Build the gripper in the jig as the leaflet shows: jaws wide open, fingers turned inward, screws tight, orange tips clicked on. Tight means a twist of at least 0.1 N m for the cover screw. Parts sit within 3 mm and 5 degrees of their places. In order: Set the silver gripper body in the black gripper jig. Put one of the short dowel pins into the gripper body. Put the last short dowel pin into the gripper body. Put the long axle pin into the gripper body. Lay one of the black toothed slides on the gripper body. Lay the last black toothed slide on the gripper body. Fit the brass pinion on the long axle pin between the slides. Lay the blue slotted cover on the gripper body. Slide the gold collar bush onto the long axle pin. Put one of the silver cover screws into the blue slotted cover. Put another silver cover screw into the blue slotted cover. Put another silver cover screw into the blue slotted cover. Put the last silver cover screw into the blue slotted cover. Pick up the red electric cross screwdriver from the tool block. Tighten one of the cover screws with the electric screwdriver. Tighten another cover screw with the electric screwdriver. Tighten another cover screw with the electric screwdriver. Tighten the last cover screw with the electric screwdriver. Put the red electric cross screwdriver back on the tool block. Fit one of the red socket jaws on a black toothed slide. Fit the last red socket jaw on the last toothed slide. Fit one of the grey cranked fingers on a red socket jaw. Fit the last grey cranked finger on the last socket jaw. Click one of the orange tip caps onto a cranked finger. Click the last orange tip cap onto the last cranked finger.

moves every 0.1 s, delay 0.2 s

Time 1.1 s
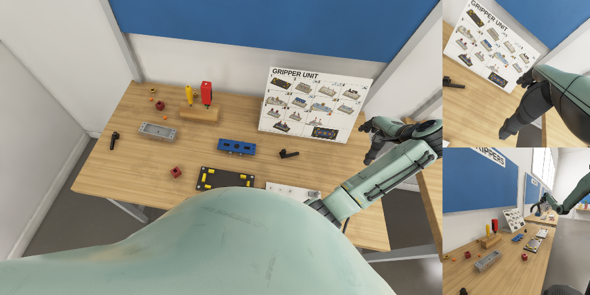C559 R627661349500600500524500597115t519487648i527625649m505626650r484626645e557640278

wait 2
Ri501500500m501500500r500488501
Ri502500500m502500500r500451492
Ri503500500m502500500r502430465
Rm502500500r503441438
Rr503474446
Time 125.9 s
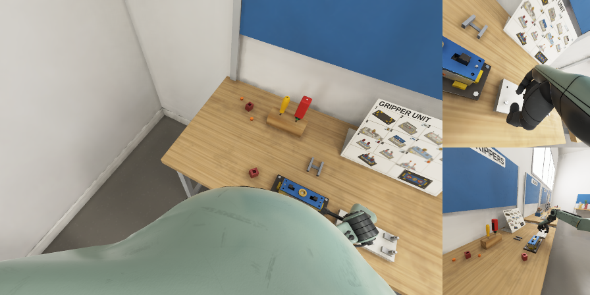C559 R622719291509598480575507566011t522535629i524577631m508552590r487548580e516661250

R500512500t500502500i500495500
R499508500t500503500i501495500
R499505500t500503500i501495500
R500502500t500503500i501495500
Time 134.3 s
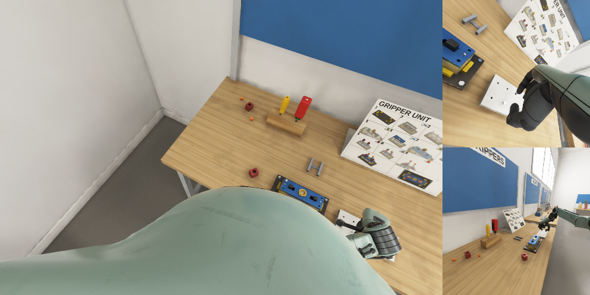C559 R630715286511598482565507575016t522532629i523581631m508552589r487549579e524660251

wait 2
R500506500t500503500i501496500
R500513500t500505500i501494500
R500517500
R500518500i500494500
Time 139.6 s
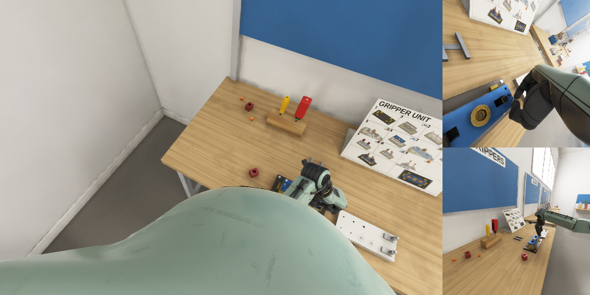C559 R600718310492598480600507495000t522541629i525564632m508555576r487551567e514661257

hold
hold
Rt501504498i501496498
Rt501500500i500499500
Rt500499500i500501500
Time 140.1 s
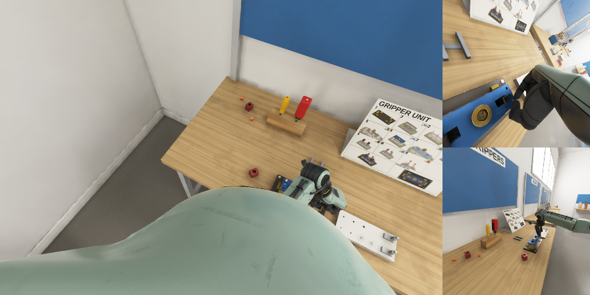C559 R600718310492598480600507495000t522541630i525563632m508555576r487551567e514661257

hold
Rt500498500i500502500
Rt500497500i499507500m500499505r500498505
Rt500495499i499510499m500499507r500497507
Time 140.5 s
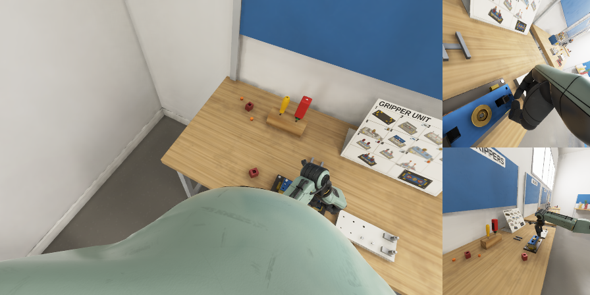C559 R600718310492598480600507495001t522540630i525564632m508555576r487551567e514661257

Rt500497499m500500507r500498509
Rt500499499m499500507r500499507
Rt501502500m499499506r500500505
Rm500499505r500500503
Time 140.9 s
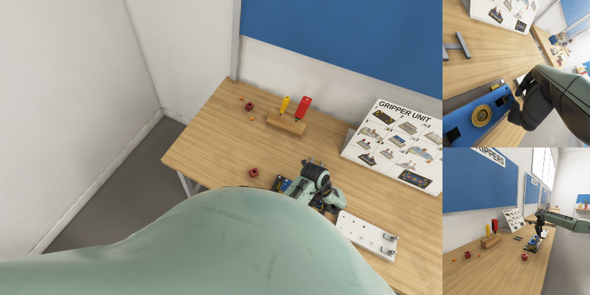C559 R600718310492598480600507495009t522536629i524574631m508554583r487548575e514661257

Rt500502500m500500502
Rm500500501
hold
Rm500500501
R500498500t500496500i499504500
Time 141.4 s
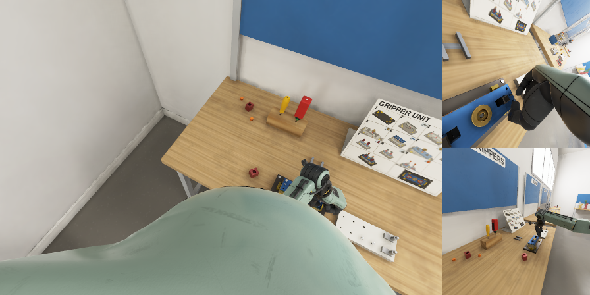C559 R600718310492598480600507495007t522538629i524575631m508552589r487548579e514661257

R500493500t500493501i499506500
R502489498t500494500
R505486496
R515488488500499500500
R530495477500497500500
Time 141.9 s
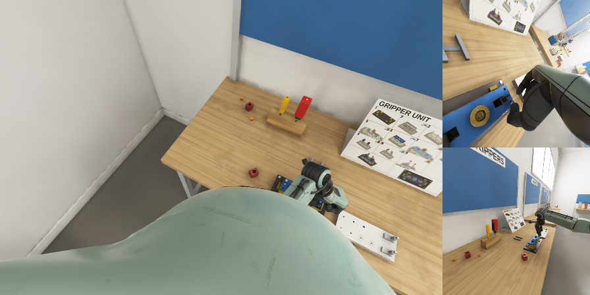C559 R601715309492598480600507495016t522532629i523580631m508553590r487548579e514661257

R542500468500496500500
R549501463500495500500
R549502462500495500500
R546503464500496499500
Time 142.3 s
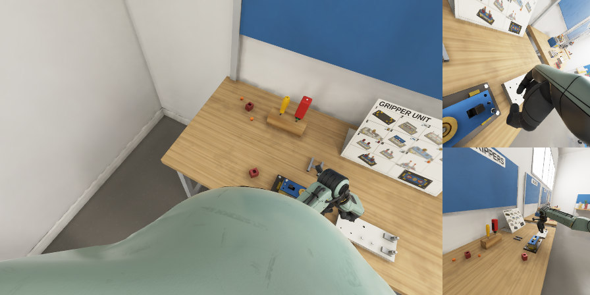C559 R616713298493598479600507500016t522532628i523581631m508553590r487548579e520660257

R538503470500497499500
R528503478499497499500
R518504485
R510505491500499499500
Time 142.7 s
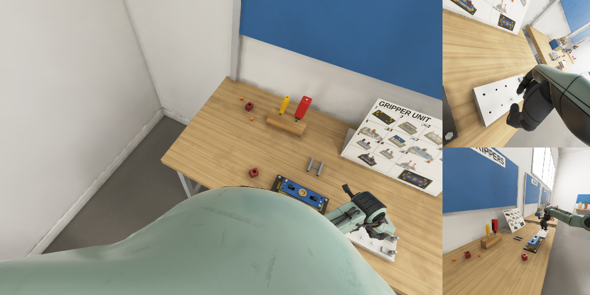C559 R635714283494598479599508506016t522532628i523581631m508553590r487548579e529658257

R506503496
hold
hold
hold
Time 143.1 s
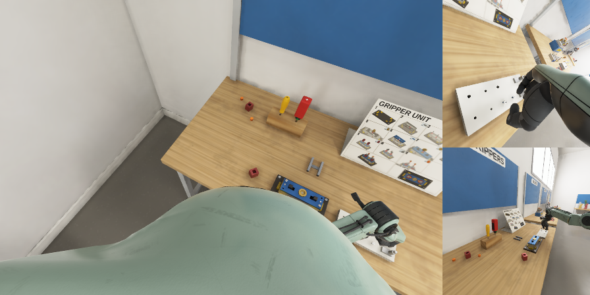C559 R639715280494598479599507507016t522532628i523581631m508553590r487548579e531658256

hold
hold
R500506500t500503500i500496500
R500513500t500505500i500495500
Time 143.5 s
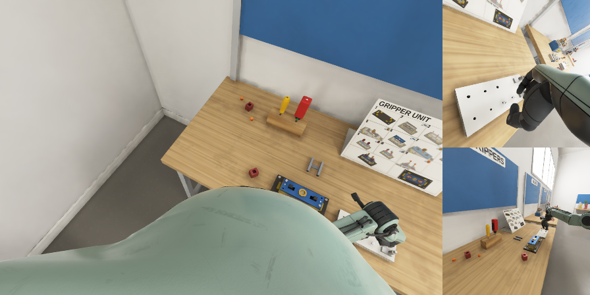C559 R639716280495598479599507507016t522532628i523581631m508553590r487548579e531658256

R500517500i501495500
R500518500i501495500
R499516500t500502500i501495500
R499513500i500495500
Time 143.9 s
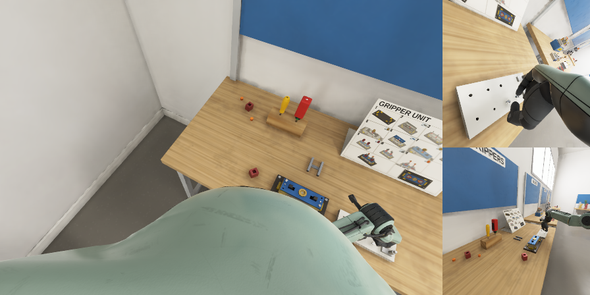C559 R639722280494598479599507507008t522536629i524575631m508553590r487548579e531658256

R500508500500500499500t500502500i500495500
R500505500t500503500i500495500
Rt500503500i501494500
Rt500504500i501494500
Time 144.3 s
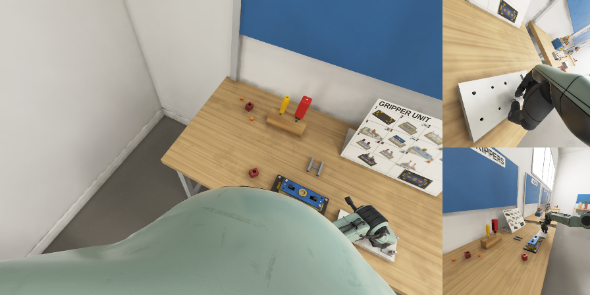C559 R639727280495598479600507507003t522539629i524569631m508553590r487548579e532658256

Rt500504500
Rt500504500
Rt500502499i500497498m500500499
Rt501504497i501495496m500500496r500500497
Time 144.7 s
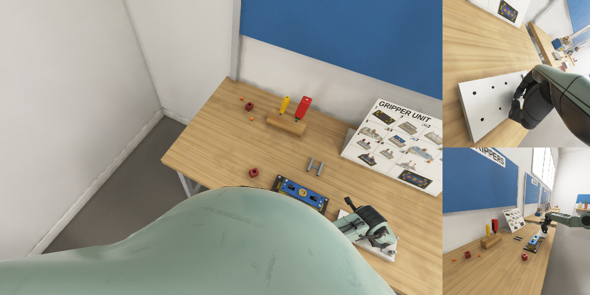C559 R639727280495598479600507507000t522541630i525565632m508553590r487548579e531658256

Rt501506496i501493495r500500496
Rm500500496
Rt501508496i501493497m500500496r500500497
Rm500500496r500500497
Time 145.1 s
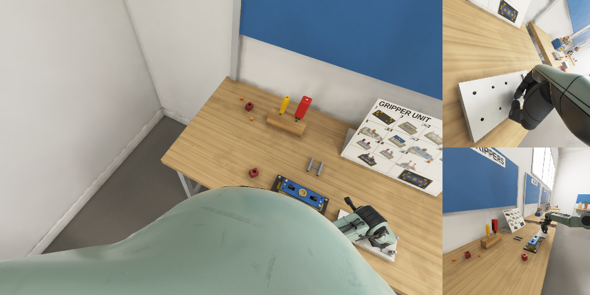C559 R638727280495598479600507507000t522541629i525564631m508553586r487548576e531658256

Rm500500496r500500497
R500498500m500500496r500501497
R499495500m500500496r500501497
R499490500
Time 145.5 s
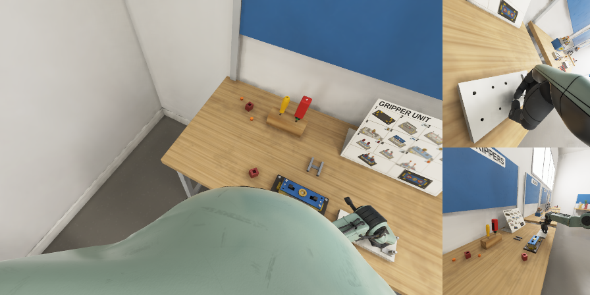C559 R639726280495598479600507507000t522541629i525564631m508553580r487549572e531658256

R498486502500501500500t501509496m500501497r500501497
R491480510500506500500
R482477520500512500500
R472479531500518501500r500502499
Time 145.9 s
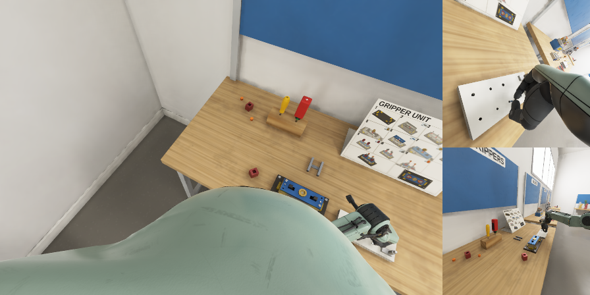C559 R637720282495598479600506503000t522541629i525564632m508554576r487550569e530658257

R465483539500523501500
R461488543499526501500
R460493544499527501500
R462498542500526501500
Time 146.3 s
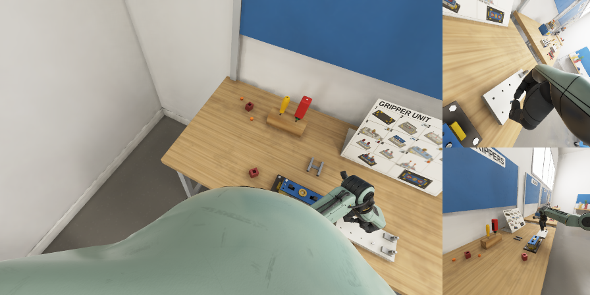C559 R622713298488598482595506471000t522541629i525564632m508554576r487552568e528658264

R465501538500524501500
R472503530500519501500
R481504521500513501500
R490506512500507502500
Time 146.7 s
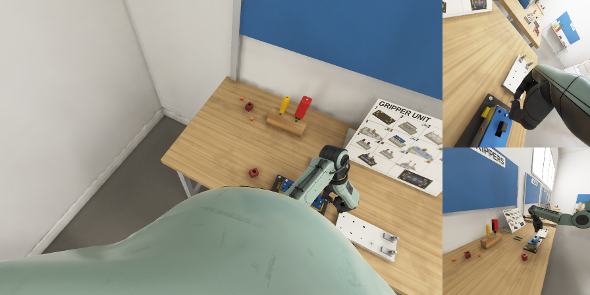C559 R607713314484598487580505440000t522541629i525564632m508554576r487552567e530654274

R496507504
R499505501
hold
hold
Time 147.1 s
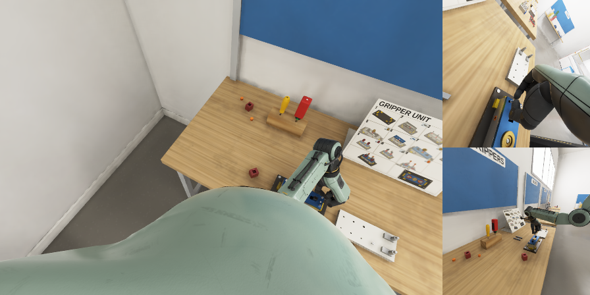C559 R604715318482598488576506435000t522541629i525564632m508554576r487552567e531653277

R500500500
hold
hold
R501500500
hold
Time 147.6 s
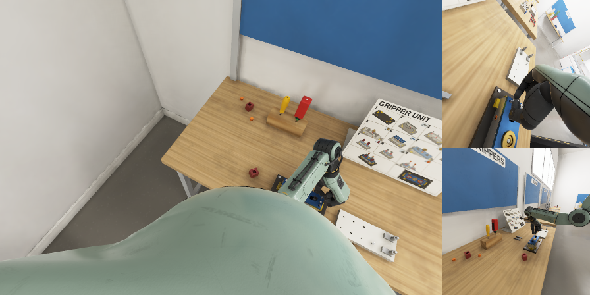C559 R604715318481598488576507435000t522541629i525564632m508554576r487552567e531653277

R501502500
R500504500
R500505500
R499505500
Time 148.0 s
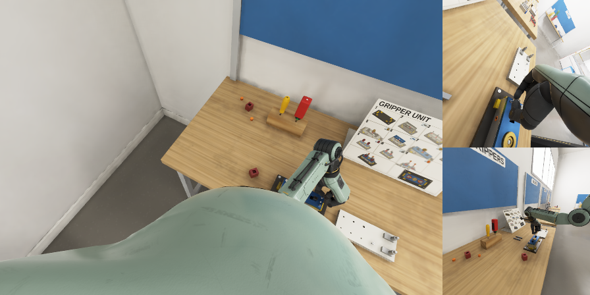C559 R604716318481598488576507435000t522541629i525564632m508554576r487552567e531653277

R500504500
R500503500
hold
hold
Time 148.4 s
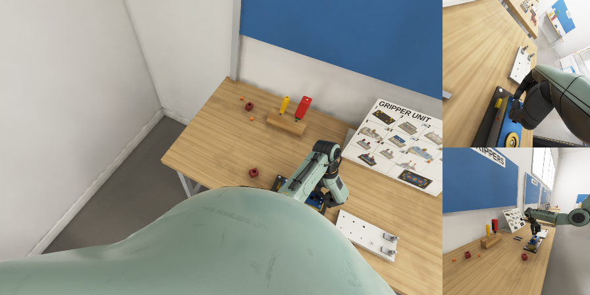C559 R604718318481598488576507435000t522541629i525564632m508554576r487552567e531653278

hold
Rt501504498i501496498
Rt499500500i500499500
Rt500499500i500501500
hold
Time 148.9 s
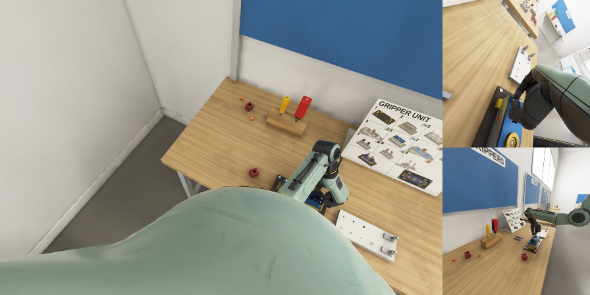C559 R604718318481598488576507435000t522541629i525564632m508554576r487552567e531653277

Rt501498500i500502500
Rt500497500i499506500m500499504r500498504
Rt500495499i499509499m500498508r500499506
Rt500497499m500498509r500499506
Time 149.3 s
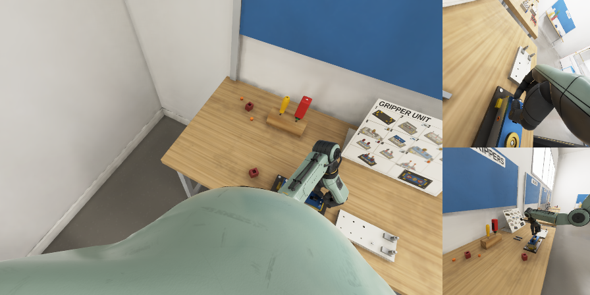C559 R604718318481598488576507435002t522539629i525567632m508554577r487552568e531653277

Rm500500507r500499506
Rt500502500m500501505r500498505
Rm500500503r500498505
Rt500502500m500500502
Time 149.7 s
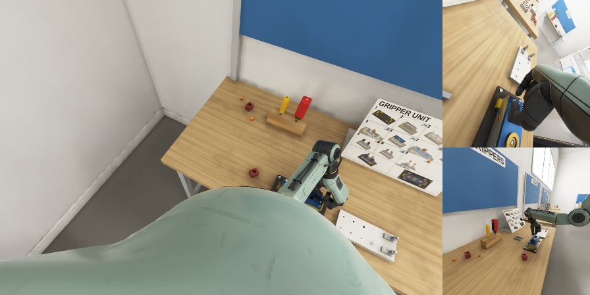C559 R604718318481598488576507435008t522536629i524574631m508552587r487549577e531653277

hold
Rm500501501
hold
R500498500t500496500i499504500
R500493500t500493501i499507500
R501487498500499500500t500494500
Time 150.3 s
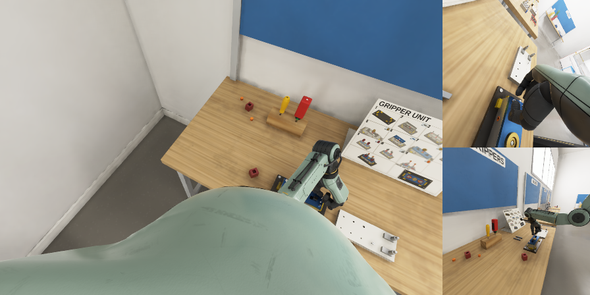C559 R604717318481598488576507435009t522536628i523576631m508553589r487548580e531653277

R505482495500496500500
R514484487500488500500
R525490476500478500500
R532495468500472500500
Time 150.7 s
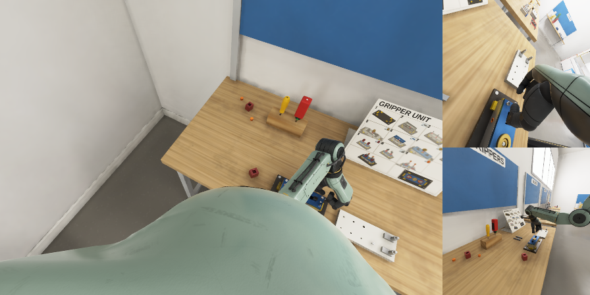C559 R609711313483598486584507446016t522532628i523581631m508553589r487548580e530654274

R534497466500470499500
R533499467500470499500
R531501469500472499500
R530501471500474499500
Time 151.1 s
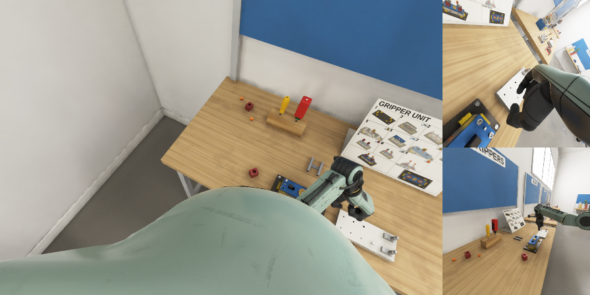C559 R622710301489597480598508483016t522532628i523581631m508553589r487548580e527658263

R529502472500475499500
R529503472501475499500
R528504473501476499500
R527505474501476499500
